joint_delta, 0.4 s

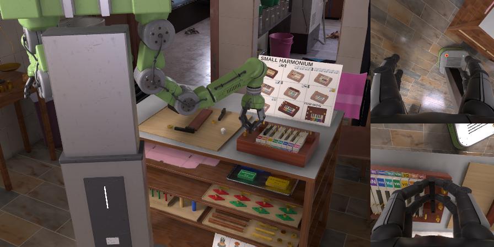R joints 73 -12 49 76 116 151 -22, 188 -566 911, -2 2 -100, 42 91 1, 7, tips 18 -12 145, 18 11 145, -18 11 145, -18 -11 145. L joints 26 -35 92 60 71 -160 135, 398 349 1011, 0 0 -100, 0 -100 0, 126, tips 18 74 147, 18 -74 147, -18 -74 147, -18 74 147. Torso joints 769. Base. Camera -1350 -281 1715, 89 0 -45, -2 -100 -4

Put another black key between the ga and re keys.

R503742331379580391655493t500511495i500484493m500485493r500516493 L500500499501499500500500 B500500500
